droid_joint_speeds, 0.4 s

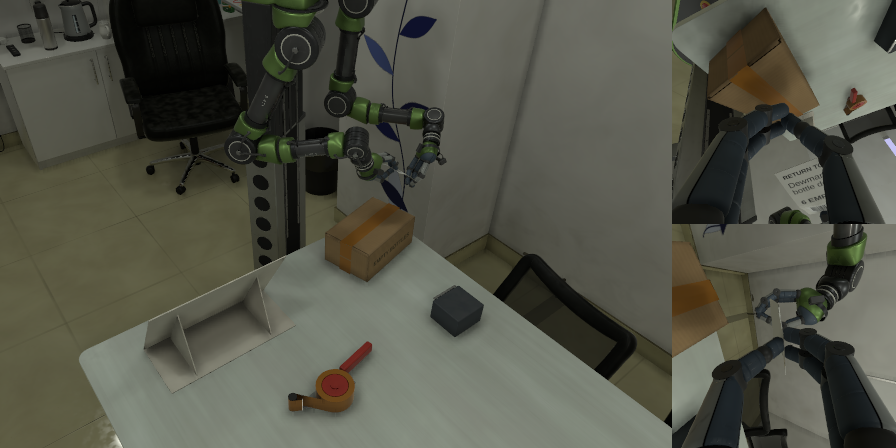R joints -13 -34 138 20 -88 -51, 319 -23 1113, 37 83 -43, 17 39 90, 0, tips 0 -7 145, 12 6 146, -12 5 146. L joints 7 -13 105 66 -86 128, 367 86 1003, -25 -55 -79, 60 -73 32, 0, tips 0 5 145, 12 -3 146, -12 -4 146. Torso joints 819. Base. Camera 734 -1559 2131, -29 73 -62, 92 38 2

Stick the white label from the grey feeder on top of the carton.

[-0.01, 0.08, -0.05, -0.01, -0.05, 0.03, 1.00, 0.000, 0.000, 0.000, 0.000, 0.000, 0.000, 0.000, 0.000, 0.000, 0.02, 0.07, -0.08, 0.00, -0.02, 0.00, 1.00, 0.000, 0.000, 0.000, 0.000, 0.000, 0.000, 0.000, 0.000, 0.000, 0.000, -0.205, -0.122, 0.219]
